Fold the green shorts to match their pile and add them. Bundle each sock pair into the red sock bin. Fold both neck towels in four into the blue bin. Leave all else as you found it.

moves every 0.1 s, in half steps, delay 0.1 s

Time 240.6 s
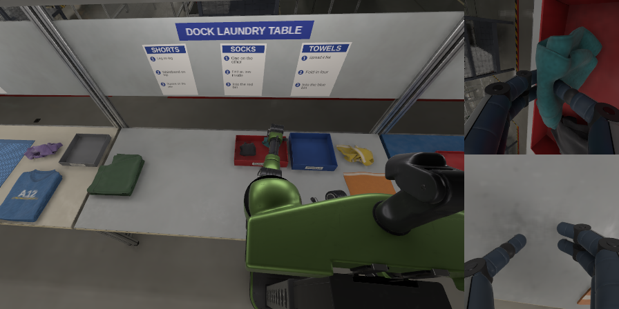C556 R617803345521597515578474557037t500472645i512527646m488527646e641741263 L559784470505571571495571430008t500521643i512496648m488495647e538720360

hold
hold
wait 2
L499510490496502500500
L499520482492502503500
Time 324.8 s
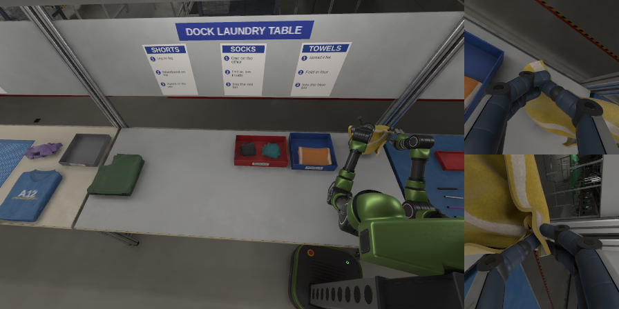C556 R732751455508534594515407532000t500491646i512506647m488506648e723763336 L683753463509569572592467520000t500505646i512501644m488493646e632767353

R525460518504492501500 L498454490525514500500
hold
hold
hold
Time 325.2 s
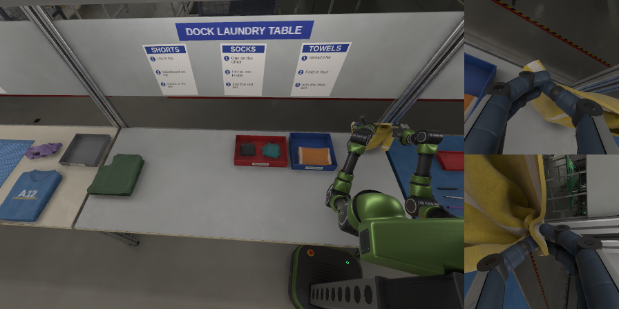C556 R736747457505532595514406531000t500491646i512506647m488506648e726760339 L683747462514561578593466510000t500505646i512501644m488493646e631769351

hold
hold
hold
L500498498
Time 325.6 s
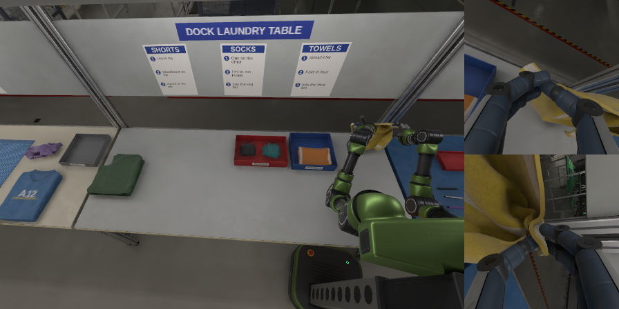C556 R736746457505532595514406531000t500491646i512506647m488506648e726760339 L683747462514560578593466510000t500505646i512501644m488493646e631769351

hold
hold
hold
hold
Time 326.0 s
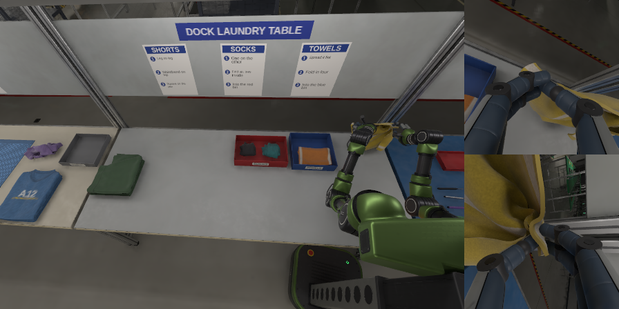C556 R736746457505532595514406531000t500491646i512506647m488506648e726760339 L683747462514561578593466510000t500505646i512501644m488493646e631769352

hold
hold
hold
hold
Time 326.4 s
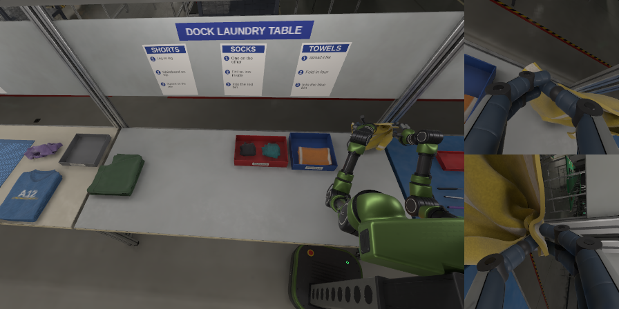C556 R736747457505532595514406531000t500491646i512506647m488506648e726760339 L683747462514561578593466510000t500505646i512501644m488493646e631769352

hold
hold
hold
hold
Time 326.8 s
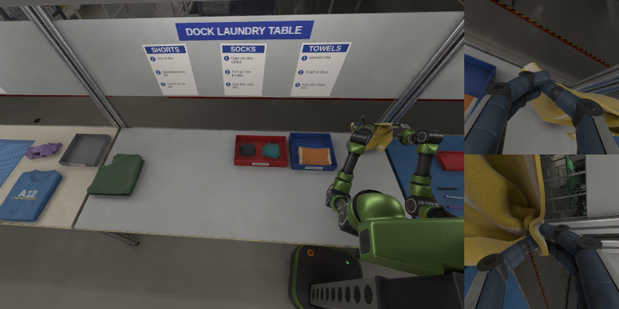C556 R736747457505532595514406531000t500491646i512506647m488506648e726760339 L683747462514561578593466510000t500505646i512501644m488493646e631769352

hold
hold
hold
hold
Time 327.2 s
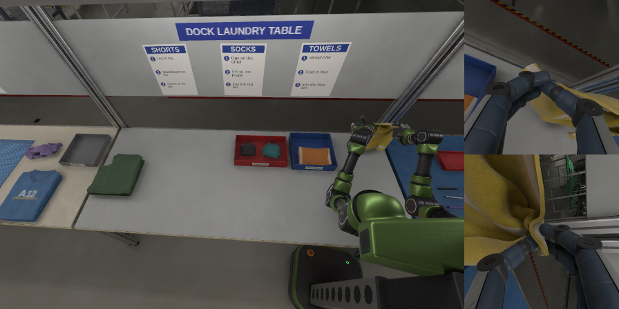C556 R736747457505532595514406531000t500491646i512506647m488506648e726760339 L683747462514561578593466510000t500505646i512501644m488493646e631769352

hold
hold
hold
hold
hold
hold
hold
hold
hold
hold
Ri500480489
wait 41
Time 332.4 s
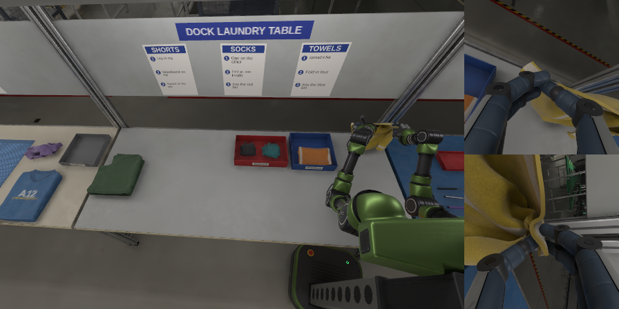C556 R736747457505532595514406531000t500491646i512506647m488506648e726760339 L683747462514561578593466510000t500505646i512501644m488493646e631769352

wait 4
R495496497490496511500 L501476498
R493496496483490521500 L501454498
R488494495474486529500 L505434497502500501500
R488496493473484533500 L507432496
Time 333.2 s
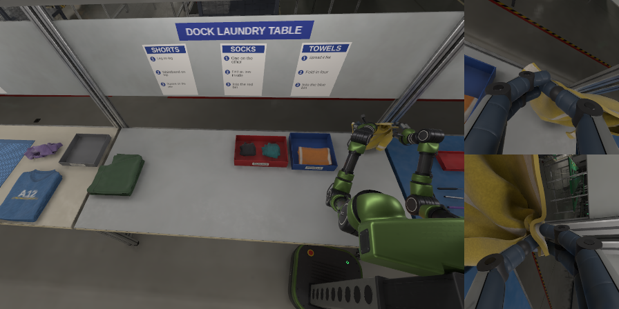C556 R735746457500537593519409537000t500491646i512506647m488506648e728757342 L683743462514560579593466510000t500505646i512501644m488493646e632767354

R486492493474484537500 L512428497
R486492493477486541500 L512428497502500500500
R486492493478488543500 L514428497504500499500
R484494494480490544500 L513428495
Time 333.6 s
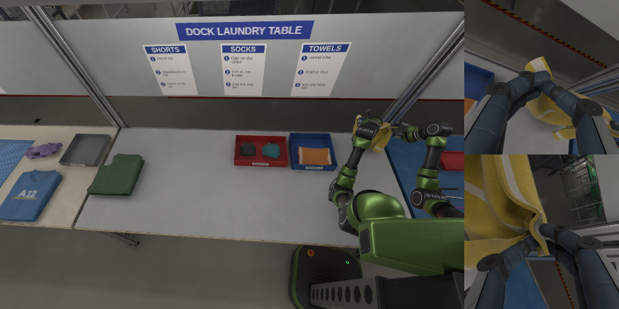C556 R732746456483548586533421551000t500491646i512505647m488506647e733751346 L685732462513560579593466510000t500505646i512501644m488493646e635762359

R484492494482492544500 L515430494504500501500
R484494492483494546500 L516430496
R484494494484496545500 L517432496
R482496492487498547500 L519432495502498500500
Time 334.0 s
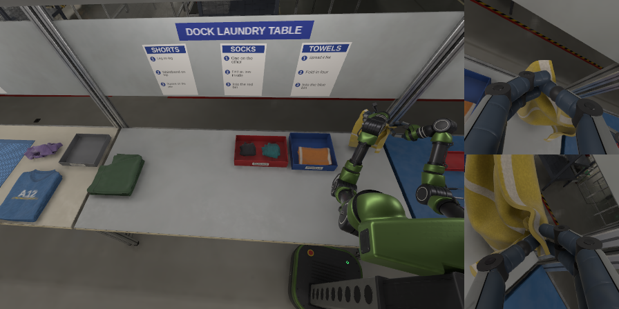C556 R729745456467551580549437560000t500492646i512505647m488505647e737747348 L688721462513558580594466509000t500505646i512501644m488493646e639757363

R482494494489500548500 L521432495504498499500
R482494492491502548500 L525432494
R482494492491504548500 L529432493504500501500
R480494493493506547500 L531432492504498501500
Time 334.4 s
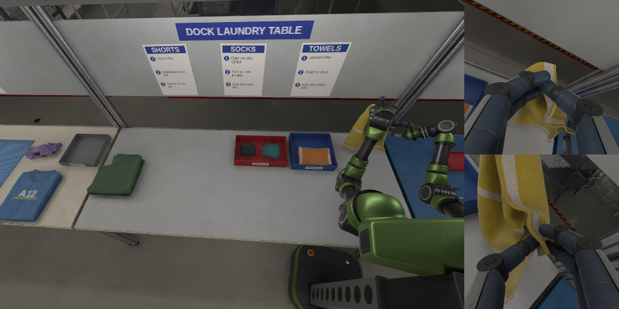C556 R726745455455545577563456563000t500492646i512505647m488505647e739748347 L692710462513557581593466510000t500505646i512501644m488493646e644751367

R480494493496508549500 L533432492
R478494493496508549500 L535434491504498501500
R478494493498510548500 L537434491
R478494493497510544500 L537438491504500499500
